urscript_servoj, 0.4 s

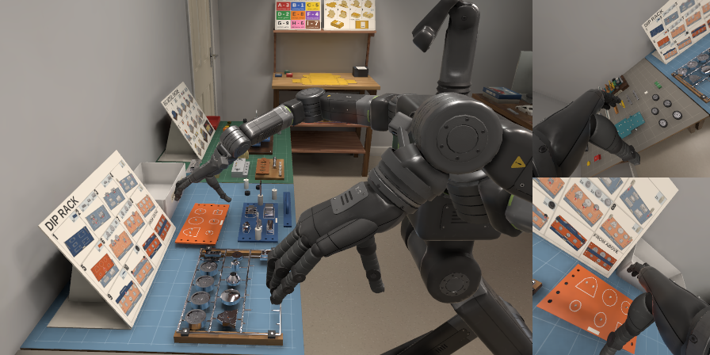R joints 85 46 -96 88 54 -55 58, 597 -249 91, 0 0 -100, 100 -5 0, 96, tips 15 -33 109, 21 127 110, 4 126 112, -13 127 108, -29 118 91. L joints 64 113 -34 116 106 -74 12, 305 473 370, 0 0 -100, -100 0 0, 96, tips 15 12 123, 21 -106 124, 4 -106 125, -13 -107 122, -28 -104 102. Torso joints 301. Base. Camera 365 869 687, 3 -91 -42, -100 -3 0
servoj([1.4794, 0.8003, -1.6756, 1.5293, 0.9384, -0.9659, 1.0201]) # right
rq_move(0) # right
set_thumb([0.015, -0.033, 0.109]) # right
set_index([0.021, 0.127, 0.110]) # right
set_middle([0.004, 0.126, 0.112]) # right
set_ring([-0.013, 0.127, 0.108]) # right
set_little([-0.029, 0.118, 0.091]) # right
servoj([1.1177, 1.9781, -0.6018, 2.0208, 1.8540, -1.2983, 0.2082]) # left
rq_move(0) # left
set_thumb([0.015, 0.012, 0.123]) # left
set_index([0.021, -0.106, 0.124]) # left
set_middle([0.004, -0.106, 0.125]) # left
set_ring([-0.013, -0.107, 0.122]) # left
set_little([-0.028, -0.104, 0.102]) # left
set_torso([0.301])
set_base([0.000, 0.000, 0.0000])

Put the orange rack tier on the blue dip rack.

servoj([1.3963, 0.7731, -1.6823, 1.4789, 0.8643, -0.9051, 1.0622]) # right
set_thumb([0.015, -0.029, 0.113]) # right
set_index([0.021, 0.121, 0.114]) # right
set_middle([0.004, 0.121, 0.116]) # right
set_ring([-0.013, 0.123, 0.112]) # right
set_little([-0.029, 0.118, 0.092]) # right
